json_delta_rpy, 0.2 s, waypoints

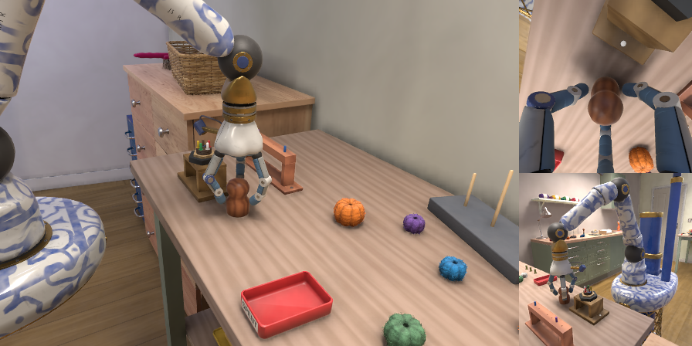R 457 -130 43, 0 0 -100, 100 -7 0, 53, tips 0 -35 146, 30 17 147, -29 17 146. Base. Camera 135 -683 391, 50 75 -43, 84 -54 3

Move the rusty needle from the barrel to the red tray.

{"arm": {"position": {"x": 0.1, "y": 0.0, "z": 12.3}, "rotation": {"roll": 0.2, "pitch": 0.0, "yaw": 0.7}, "grip": 0.39, "thumb": {"thumb_x": 0.0, "thumb_y": -0.9, "thumb_z": 0.0}, "index": {"index_x": 0.5, "index_y": 0.3, "index_z": -0.1}, "middle": {"middle_x": -1.5, "middle_y": 0.9, "middle_z": 0.0}}, "base": {"forward": 0.1, "left": 0.0, "turn_left": 0.0}}
